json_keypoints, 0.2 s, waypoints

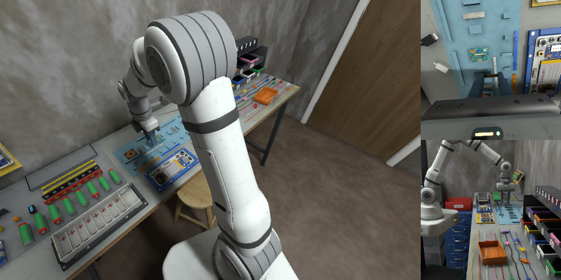R 530 152 45, 0 0 -100, -92 -39 0, 30. Camera -2 120 557, 63 -26 -73, -38 -92 0
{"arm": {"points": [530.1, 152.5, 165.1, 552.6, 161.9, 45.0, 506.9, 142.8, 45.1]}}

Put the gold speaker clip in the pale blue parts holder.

{"arm": {"points": [553.1, 151.2, 157.0, 572.5, 158.7, 37.0, 533.9, 142.5, 37.0]}}
